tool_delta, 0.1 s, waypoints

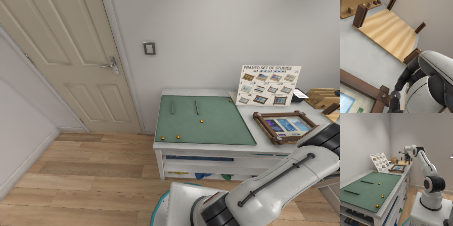R 919 522 354, -2 100 -1, 100 2 -3, 7, tips 25 45 155, 25 84 157, 9 63 92, -14 60 82, -31 58 74. Base. Camera 609, 0 71 71, 100 0 0

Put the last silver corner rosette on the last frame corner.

R501502504499500500493t500503498i501496498r500500500l501499501 B500500500
